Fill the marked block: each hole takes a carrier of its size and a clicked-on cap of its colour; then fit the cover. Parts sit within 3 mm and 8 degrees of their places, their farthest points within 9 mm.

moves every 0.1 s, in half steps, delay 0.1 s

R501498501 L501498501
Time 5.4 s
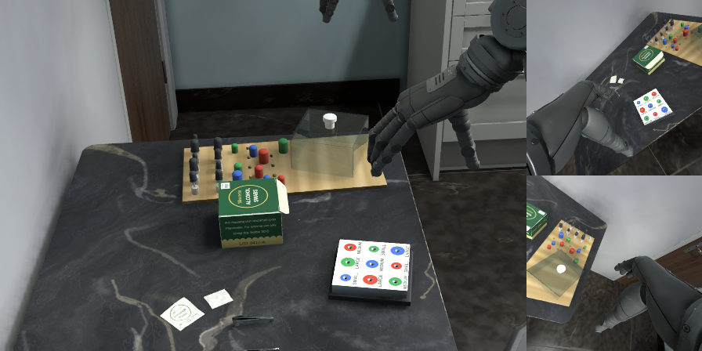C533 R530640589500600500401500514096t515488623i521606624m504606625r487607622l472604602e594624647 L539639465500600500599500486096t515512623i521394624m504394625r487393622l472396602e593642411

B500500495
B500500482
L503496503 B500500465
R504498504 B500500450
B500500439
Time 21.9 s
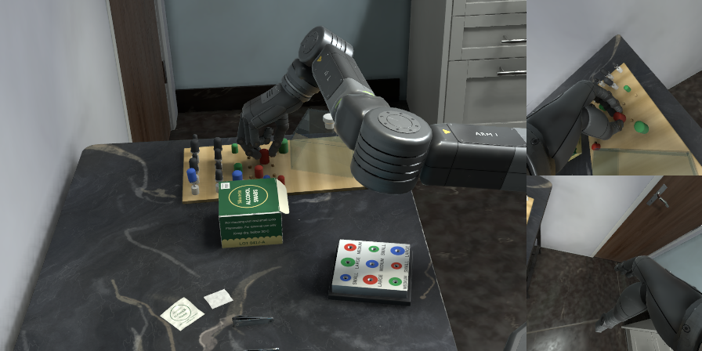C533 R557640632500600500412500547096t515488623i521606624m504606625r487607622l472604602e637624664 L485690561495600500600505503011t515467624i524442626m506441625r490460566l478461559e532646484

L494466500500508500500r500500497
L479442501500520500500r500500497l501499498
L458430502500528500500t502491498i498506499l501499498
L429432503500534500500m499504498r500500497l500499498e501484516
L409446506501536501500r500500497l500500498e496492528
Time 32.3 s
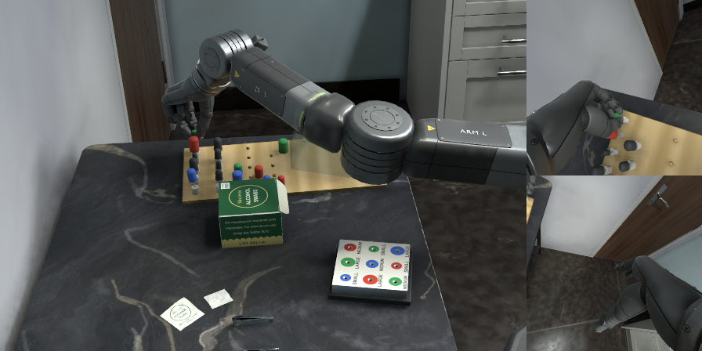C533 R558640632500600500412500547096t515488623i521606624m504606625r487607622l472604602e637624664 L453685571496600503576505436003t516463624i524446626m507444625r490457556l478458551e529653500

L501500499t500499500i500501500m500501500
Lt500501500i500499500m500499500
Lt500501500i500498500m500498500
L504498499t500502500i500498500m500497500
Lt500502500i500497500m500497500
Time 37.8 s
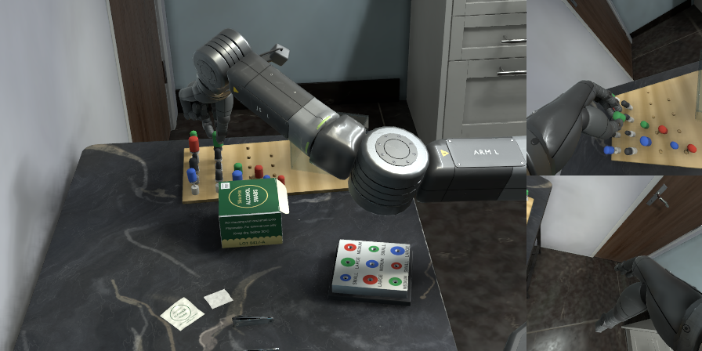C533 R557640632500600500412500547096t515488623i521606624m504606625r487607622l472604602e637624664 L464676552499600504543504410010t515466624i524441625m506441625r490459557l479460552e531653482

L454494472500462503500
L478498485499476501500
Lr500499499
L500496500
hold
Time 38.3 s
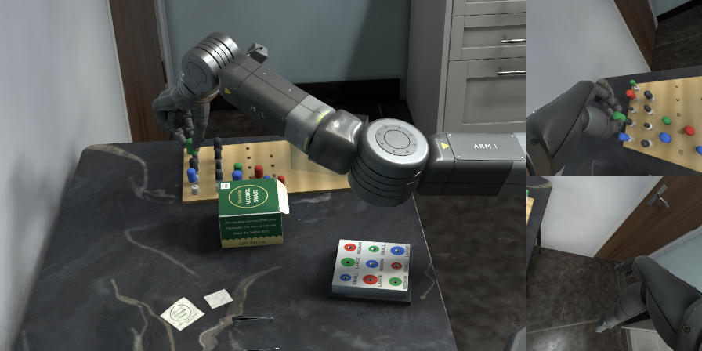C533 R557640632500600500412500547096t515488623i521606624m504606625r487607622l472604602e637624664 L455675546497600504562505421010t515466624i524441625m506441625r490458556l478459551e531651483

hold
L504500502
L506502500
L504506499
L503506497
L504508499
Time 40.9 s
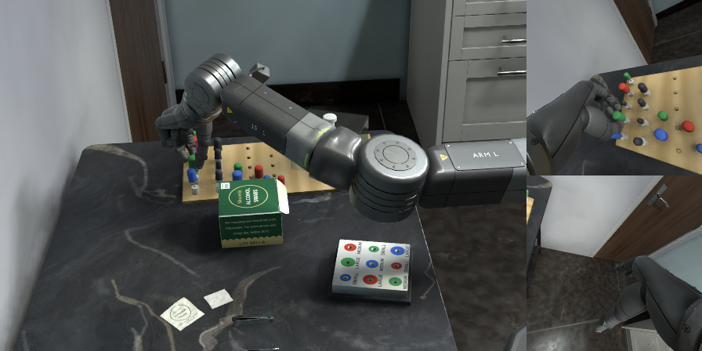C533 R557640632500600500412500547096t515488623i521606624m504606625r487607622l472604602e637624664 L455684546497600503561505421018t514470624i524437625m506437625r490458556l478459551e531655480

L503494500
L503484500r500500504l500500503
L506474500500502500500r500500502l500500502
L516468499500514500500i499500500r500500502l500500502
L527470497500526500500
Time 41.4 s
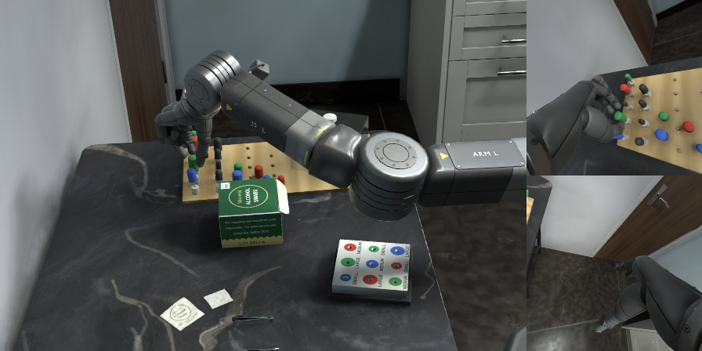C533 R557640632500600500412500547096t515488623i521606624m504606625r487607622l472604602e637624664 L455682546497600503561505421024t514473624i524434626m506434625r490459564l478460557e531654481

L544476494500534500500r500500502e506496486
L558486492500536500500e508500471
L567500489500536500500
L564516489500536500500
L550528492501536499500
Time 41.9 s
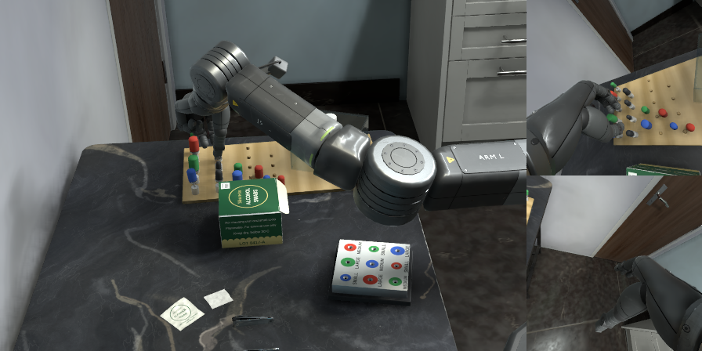C533 R558640632500600500412500547096t515488623i521606624m504606625r487607622l472604602e637624664 L466678544498600504538505408024t514473624i523434626m506434625r490459566l478461559e533654475

L534534495501538499500
L518532499499538499500
L510522502500534500500
L504510502500522500500
L503502500
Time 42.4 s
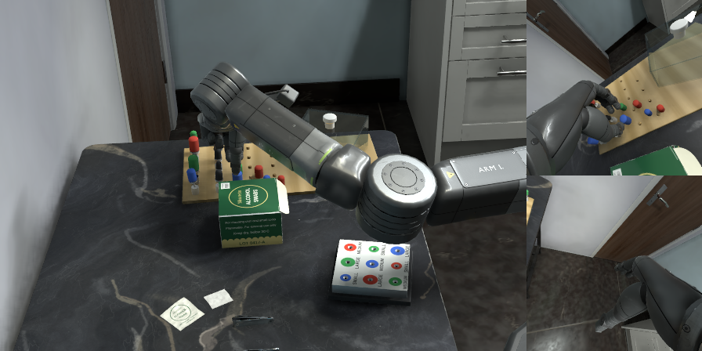C533 R557640632500600500412500547096t515488623i521606624m504606625r487607622l472604602e637624664 L473685543499600505507505400024t514473624i523434626m506434625r490459566l478461559e533659474

hold
hold
hold
hold
L503504497
L502510496
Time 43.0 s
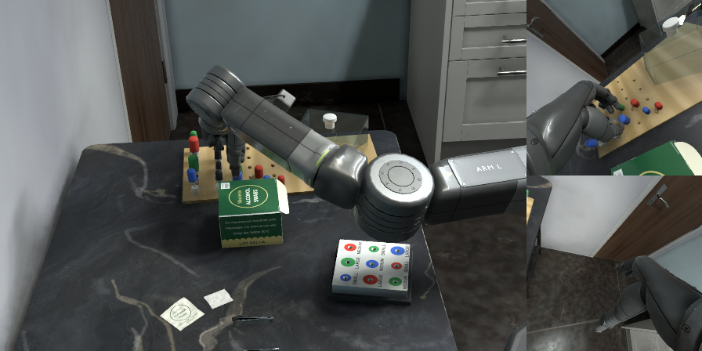C533 R557640632500600500412500547096t515488623i521606624m504606625r487607622l472604602e637624664 L473686543500600505503505400024t514473624i523434626m506434625r490459566l478461559e532660475

L502516496
L503518500t501497500i500503500m501503500
L503514500t501495500i500505500m501505500
L503508500t501495500i500505500m500505500
Lt500495500i500506500m500505500
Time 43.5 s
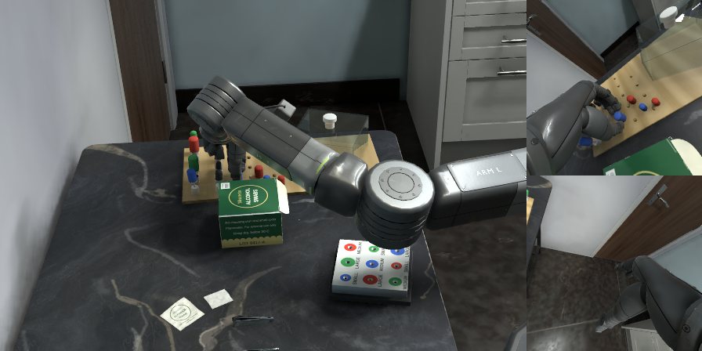C533 R557640632500600500412500547096t515488623i521606624m504606625r487607622l472604602e637624664 L473690543500600505504505400017t515470624i523437626m507437625r490459566l478461559e533662473

Lt500496500i500506500m500505500
Lt500501500i500502500m500505500
Lt500497499i500502499m500501499
Lt501491497i499503498m500502498r500500498l501500499
L503496500t501487496i499504498m500503497r500500497l501500497
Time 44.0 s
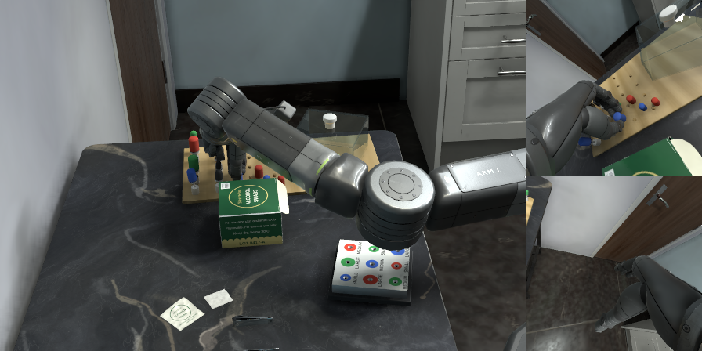C533 R557640632500600500412500547096t515488623i521606624m504606625r487607622l472604602e637624664 L473690543500600505504505400012t515469625i524441626m507441626r490459566l478461559e533662473

L503484500500496500500t501491498m500503499
L503470503500492500500m499504499r500500497
L498454513500482500500r500500497l500500498e498474510
L491446528500472500500l500500498
L482442548500466500500t501491497i499505499m500504498r500500497l500499498
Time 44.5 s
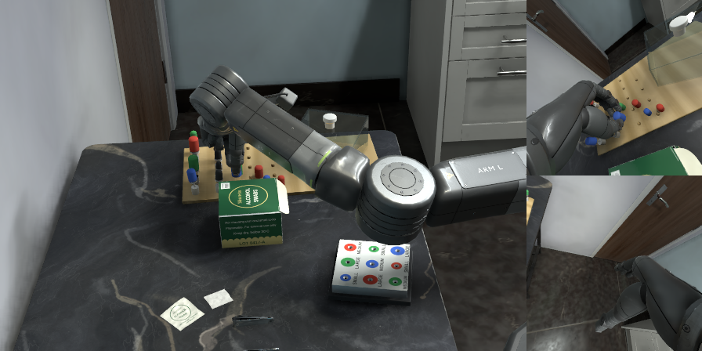C533 R557640632500600500412500547096t515488623i521606624m504606625r487607622l472604602e637624664 L473685544500600505512505401011t515467624i524441625m506441625r490459562l479460555e533660473

L475450564500464500500l500499498
L471462571500464500500r500499497l500499498
L472474570500464503500i499506498l500499498
L479486553500464503500t500490497m500505498r500499498l500499498
L488492536501466501500r499499498
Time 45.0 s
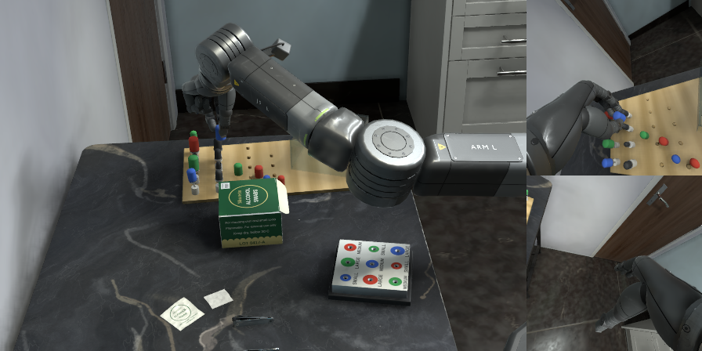C533 R557640632500600500412500547096t515488623i521606624m504606625r487607622l472604602e637624664 L466676560498600504541504409010t515466624i524441626m506441625r490459558l478459552e531652485

L494496517501478501500t501489497i499506498
Lr500499499
L503498500
hold
hold
hold
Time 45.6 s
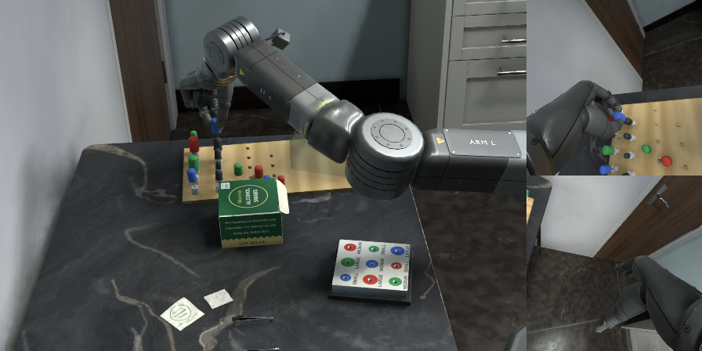C533 R557640632500600500412500547096t515488623i521606624m504606625r487607622l472604602e637624664 L464675563497600504553505415010t515466624i524441625m506441625r490458556l478458551e530651488

hold
L501500499
L501504499
L503506497
L504506499e499498501
L504506499
L503506500
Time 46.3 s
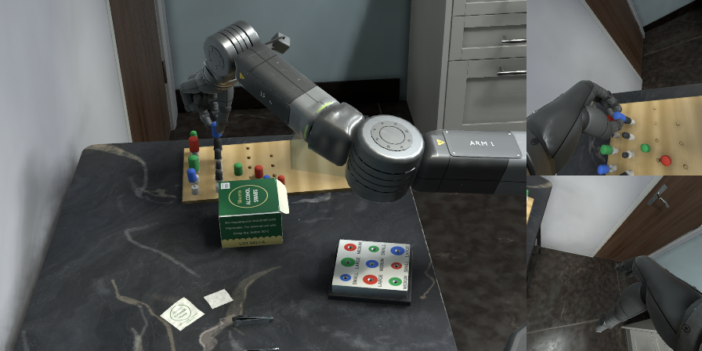C533 R557640632500600500412500547096t515488623i521606624m504606625r487607622l472604602e637624664 L464677563497600504553505415010t515466624i524441625m506441625r490458556l478458551e530651487

L503508500499500499500
L503510500
L503510500
L503510500
L501508501
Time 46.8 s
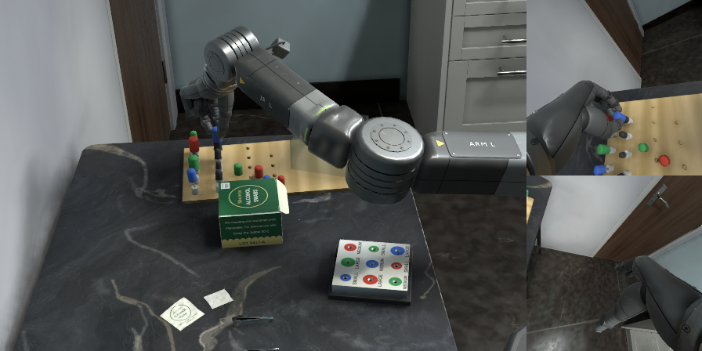C533 R557640632500600500412500547096t515488623i521606624m504606625r487607622l472604602e637624664 L465680563498600504553504415010t515466624i524441625m506441625r490458556l478458551e530652487

L501508501
L503508500
L501510499
L501508499
Lt501492498i499505499m500503499
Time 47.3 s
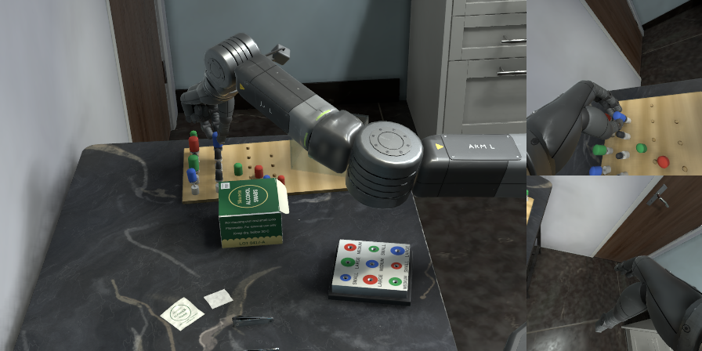C533 R557640632500600500412500547096t515488623i521606624m504606625r487607622l472604602e637624664 L464683563498600504553504415010t515466624i524441625m506441625r490458556l478458551e530654486

L503502500t500497499i500502499m500501499
Lt500501500i500499500m500499500
Lt500501500m500499500
Lt500502500i500498500m500498500
Lt500502500i500497500m500498500
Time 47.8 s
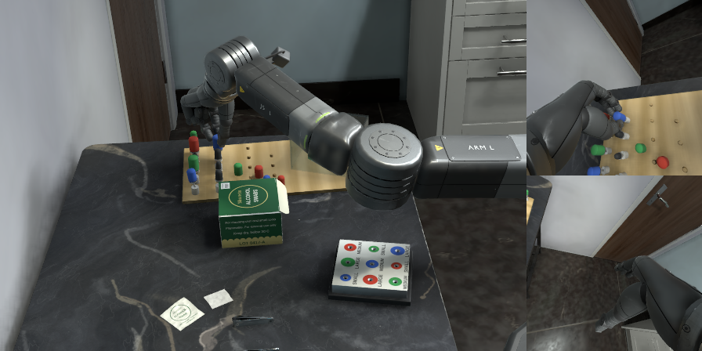C533 R557640632500600500412500547096t515488623i521606624m504606625r487607622l472604602e637624664 L464684563498600504553504415013t515468624i524440626m506440625r490458556l478458551e530654486

Lt500505500i500494500m500494500r500501501l500501501
Lt500504500r500501504l500501504
Ll500501503
Lr500501507l501501506
L503496500
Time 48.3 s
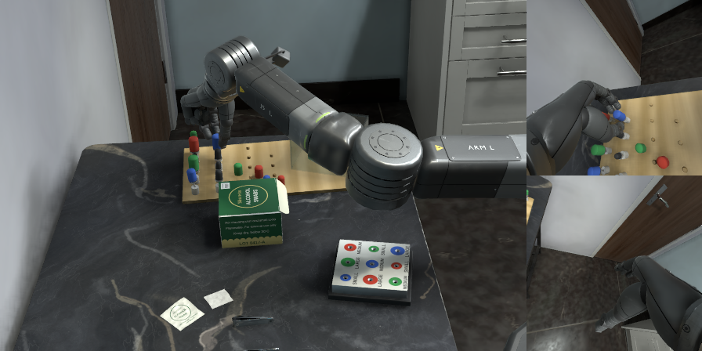C533 R557640632500600500412500547096t515488623i521606624m504606625r487607622l472604602e637624664 L464683563498600504553504415024t515473624i524434626m506434625r490459560l478460554e530654486

L503486500r500501505
L504472496500506500500l500500502
L510466490501520501500
L518470481501532501500t500498500i500502500m500502500l500501501
L526480470500538500500t501496499i499503499m500502499
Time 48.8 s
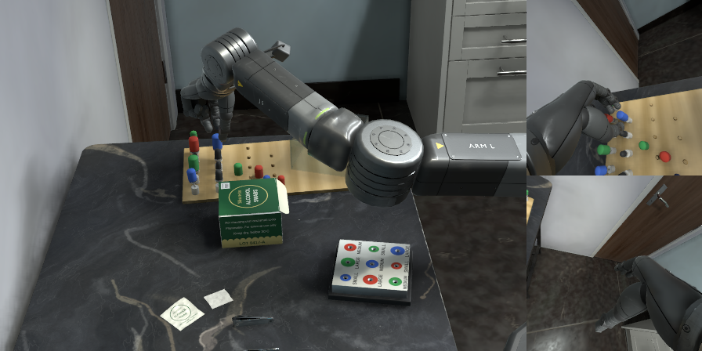C533 R558640632500600500412500547096t515488623i521606624m504606625r487607622l472604602e637624664 L465679562498600504545505411024t515473624i524434626m506434625r490460566l479460559e530653486

L532488459500542500500t500498500i500502500m500501500
L534506457500542500500
L531522463500542500500e501516483
L522532474499542499500
L515534483499540499500
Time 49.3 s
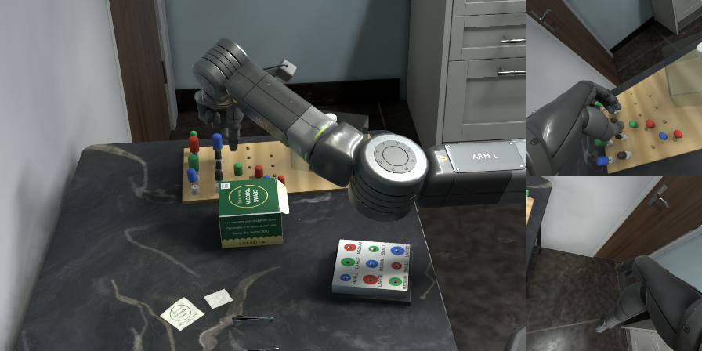C533 R557640632500600500412500547096t515488623i521606624m504606625r487607622l472604602e637624664 L472680553499600505512505401020t515471624i524436626m506435625r490460566l479461560e531656481

L510526493500542500500
L506518497500538500500
L503508500500526500500
L503502500
hold
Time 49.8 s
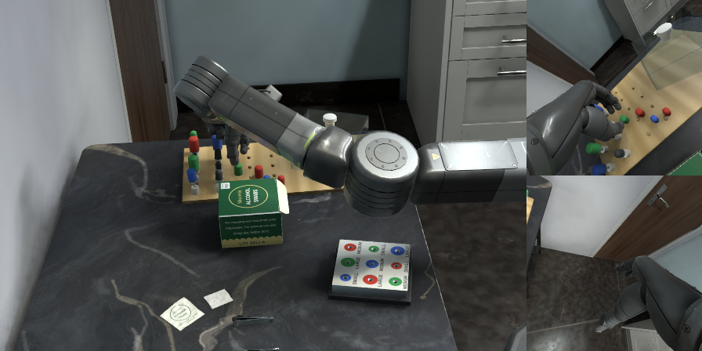C533 R557640632500600500412500547096t515488623i521606624m504606625r487607622l472604602e637624664 L473686551501600505483505402020t515471624i524436626m506435625r490460566l479461560e530658487

hold
L503504497
L503514497
L503522497
L501524499t500498500i500504500m500503500
L503518500t500496500i500506500m500505500
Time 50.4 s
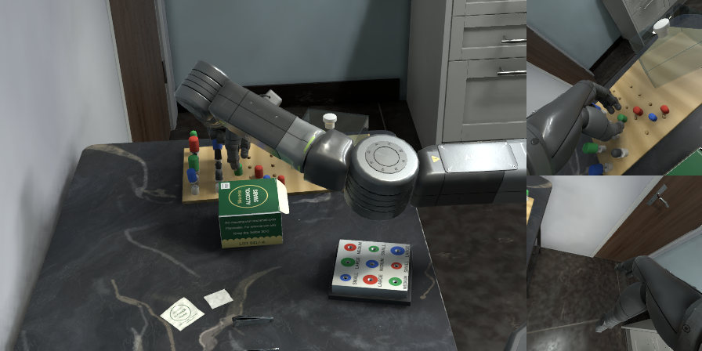C533 R557640632500600500412500547096t515488623i521606624m504606625r487607622l472604602e637624664 L473688551501600505483505402020t515471624i524436626m506435625r490460566l479461560e529660487

L503510500t500496500i500506500m500505500
Lt500496500i500506500m500505500
Lt500496500i500506500m500505500
L503498500t500498500i500507500m500505500
Li499503499m500501499
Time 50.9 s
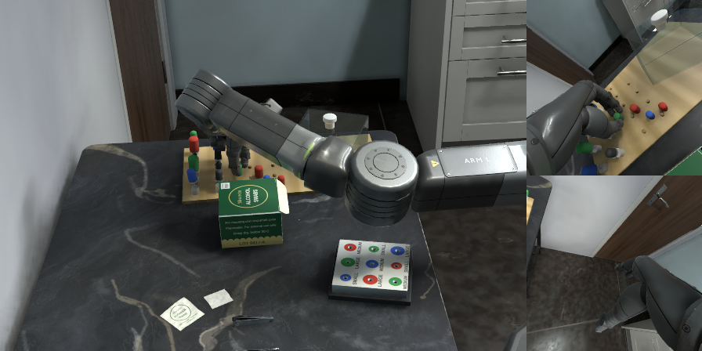C533 R557640632500600500412500547096t515488623i521606624m504606625r487607622l472604602e637624664 L473691551501600505483505402009t515467625i524443626m506442626r490460566l479461560e530661486

Lt501493498i498503498m500502498r500500499l500499499
Lt501488496i498504497m500503497r500500497l501500497
L501488499500494500500m500504498
L501476499500488500500t501492497m500503499r500500497l501500497
L503468497500476500500t501493498r500500497l501500497
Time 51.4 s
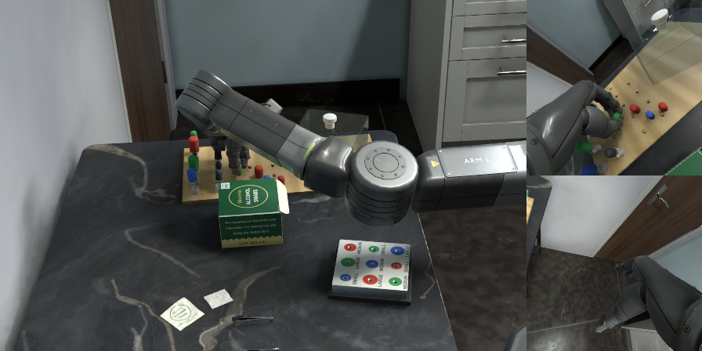C533 R557640632500600500412500547096t515488623i521606624m504606625r487607622l472604602e637624664 L473691551501600505484505401007t515465624i524444626m506442625r491460564l479461557e530661486

L503468494500466500500e510486466
L499468490501460501500t501492498r500500497l500500498e510484461
L495468486501460501500r499500497l500500498
L491470481500460500500m500504498
L487468477500458500500r500499498l500499498
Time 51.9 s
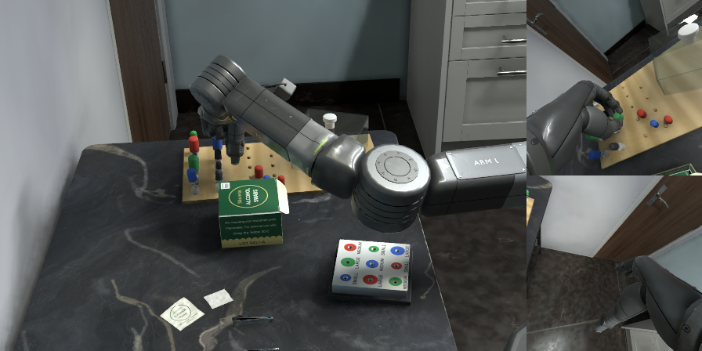C533 R558640632500600500412500547096t515488623i521606624m504606625r487607622l472604602e637624664 L473684549499600505511505401007t515465624i524445625m506442625r491460559l479461554e532658477

L488470473500458500500t501491497
L488476470500458500500
L488484473500458500500t501490497r499499499l500499499
L488488476500458500500
L491490478500458500500r499499499e509488480
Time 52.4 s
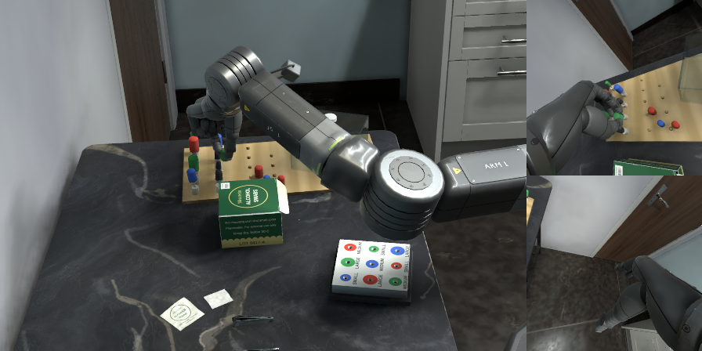C533 R558640632500600500412500547096t515488623i521606624m504606625r487607622l472604602e637624664 L469678543498600504546505411007t515465624i524445625m507442625r490459557l479460552e535655470

L492494483499460501500i499506498r500499499l500499500e508486485
L495496486499460501500m499505498r500498499
L497496491500462500500t502489497
L500494494500474500500
L501496499
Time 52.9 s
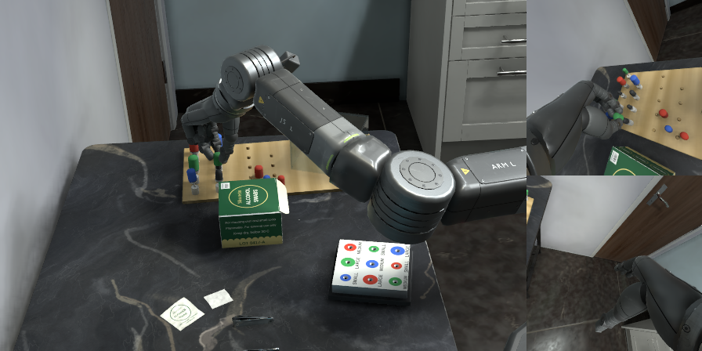C533 R557640632500600500412500547096t515488623i521606624m504606625r487607622l472604602e637624664 L466678538497600503573505432006t515465624i524445625m506443625r490457556l478458551e537653465

hold
hold
hold
hold
L503500500
L503504500
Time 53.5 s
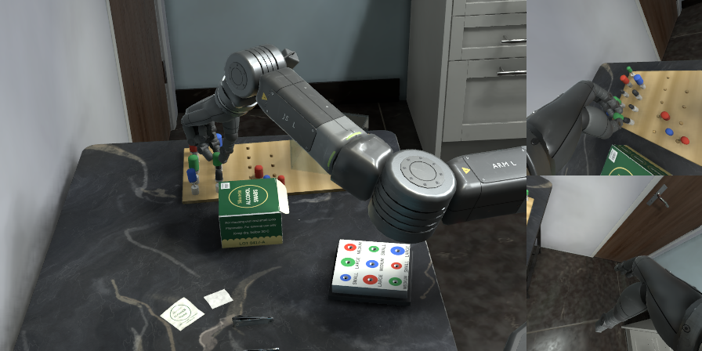C533 R557640632500600500412500547096t515488623i521606624m504606625r487607622l472604602e637624664 L466677538496600503577504436006t515465624i524445626m506443625r490457556l478458551e537653465

L503506500
L504506502
L504506502
L503506500
L503508500
